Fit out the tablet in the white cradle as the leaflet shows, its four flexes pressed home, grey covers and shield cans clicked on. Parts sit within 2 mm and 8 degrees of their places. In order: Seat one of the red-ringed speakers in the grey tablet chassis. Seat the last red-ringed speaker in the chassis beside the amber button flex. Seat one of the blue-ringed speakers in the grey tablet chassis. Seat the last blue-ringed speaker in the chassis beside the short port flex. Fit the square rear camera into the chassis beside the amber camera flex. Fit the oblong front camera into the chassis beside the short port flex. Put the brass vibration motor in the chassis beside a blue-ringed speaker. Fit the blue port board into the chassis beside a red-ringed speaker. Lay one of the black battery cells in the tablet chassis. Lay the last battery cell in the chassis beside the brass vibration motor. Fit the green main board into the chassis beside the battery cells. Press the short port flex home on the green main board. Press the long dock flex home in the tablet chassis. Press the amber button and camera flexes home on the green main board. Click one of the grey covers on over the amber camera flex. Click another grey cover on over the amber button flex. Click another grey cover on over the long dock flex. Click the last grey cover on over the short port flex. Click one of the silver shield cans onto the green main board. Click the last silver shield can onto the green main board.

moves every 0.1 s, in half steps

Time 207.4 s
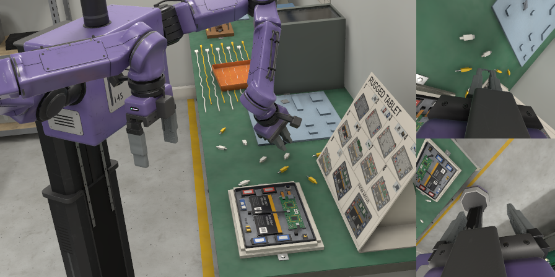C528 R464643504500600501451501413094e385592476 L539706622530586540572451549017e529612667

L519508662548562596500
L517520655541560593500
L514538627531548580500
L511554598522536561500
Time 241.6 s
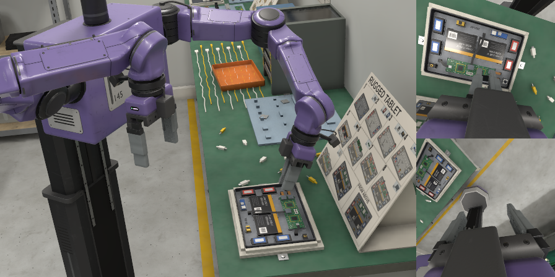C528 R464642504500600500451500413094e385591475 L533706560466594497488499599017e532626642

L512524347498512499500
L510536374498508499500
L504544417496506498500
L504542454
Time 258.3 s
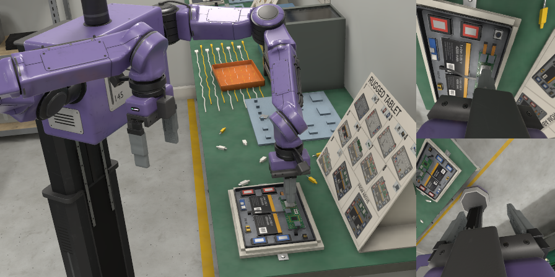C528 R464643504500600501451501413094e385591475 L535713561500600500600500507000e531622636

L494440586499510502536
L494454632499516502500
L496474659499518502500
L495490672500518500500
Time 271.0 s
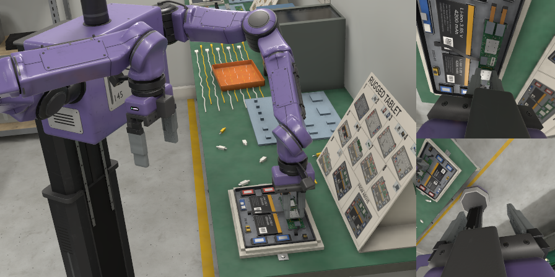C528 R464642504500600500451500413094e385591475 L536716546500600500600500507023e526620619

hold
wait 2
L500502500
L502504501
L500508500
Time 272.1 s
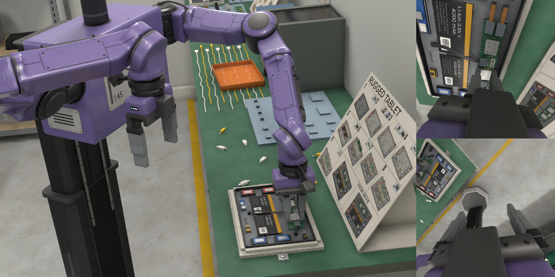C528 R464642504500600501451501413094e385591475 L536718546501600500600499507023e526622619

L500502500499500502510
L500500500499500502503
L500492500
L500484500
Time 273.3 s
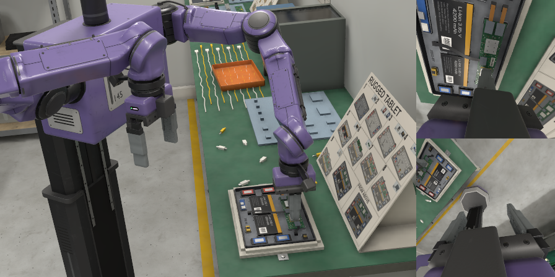C528 R464642504500600500451501413094e385591475 L536717546500600500600500507000e526621619

L500518500
hold
L499518502502500501500
hold
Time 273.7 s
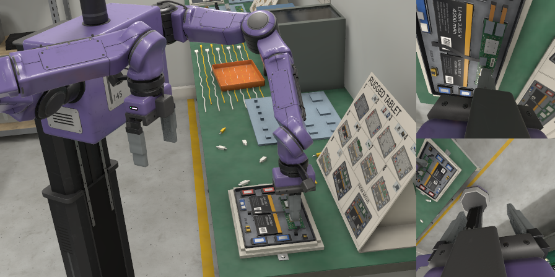C528 R464642504500600500451500413094e385591475 L536717546500600500600500507000e526622619

hold
L500506500
L500496500
L500478500
L500454500
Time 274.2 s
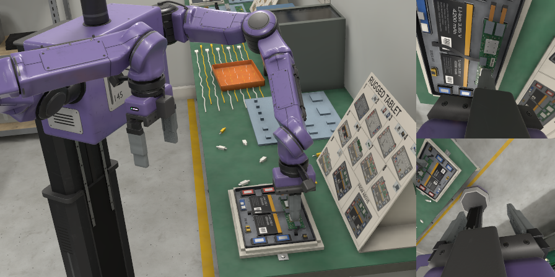C528 R464643504500600501451501413094e385592475 L537717546500600500600500507000e526621619

L498404499
L494362498
L488340488
L477344477500500500540
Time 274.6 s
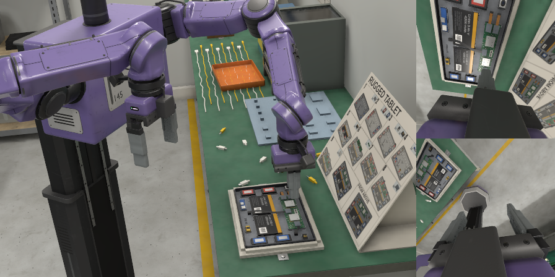C528 R464642504500600501451501413094e385591475 L536698546500600500600500507000e527610622

L458388456502500501540
L442438441502500501540
L442480443502500501540
L453498452500500500540
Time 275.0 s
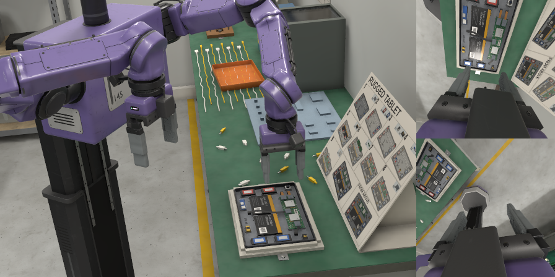C528 R464642504500600500451500413094e385591475 L528684538500600500600500507080e523603617

L471504471500500500513
hold
L495502496
hold
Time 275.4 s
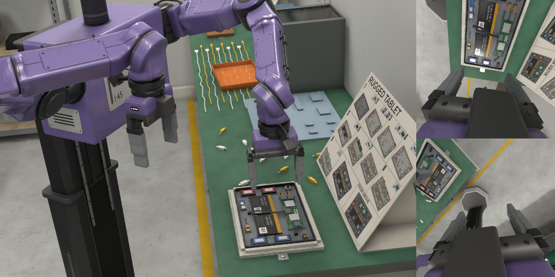C528 R464642504500600500451500413094e385591475 L525684534500600500600500508093e521604614

L498500499
hold
hold
hold
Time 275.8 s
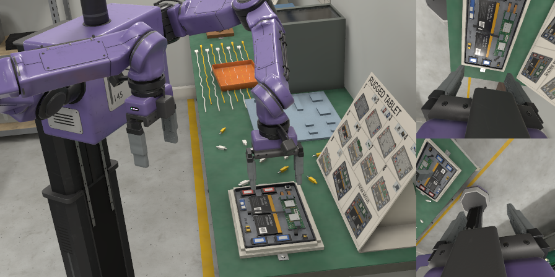C528 R464643504500600501451501413094e385591475 L525684534500600500600500508093e521604614

hold
hold
hold
hold
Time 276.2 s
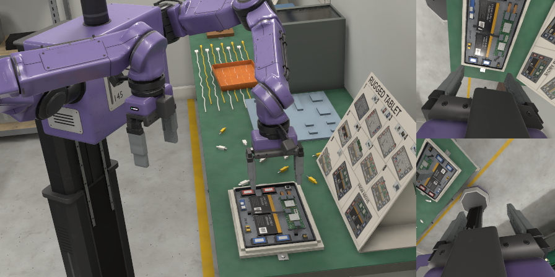C528 R464643504500600501451501413094e385591475 L525684534500600500600500507093e521604614

hold
hold
hold
hold
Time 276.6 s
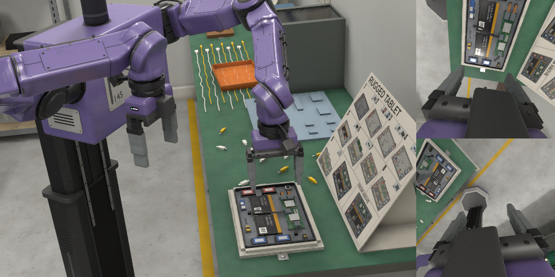C528 R464643504500600501451501413094e385591475 L525684534500600500600500507093e521604614

done
